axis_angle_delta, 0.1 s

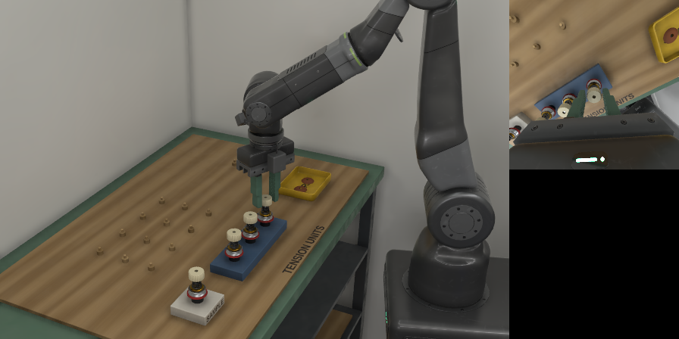R 426 -70 92, -1 0 -100, -71 -71 0, 32. Camera 285 1140 780, 12 -88 -46, -99 -14 0

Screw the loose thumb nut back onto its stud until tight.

position: 0.1 0.0 0.0; rotation: 0.00 0.00 -1.00 23.0; gripper: 1.6
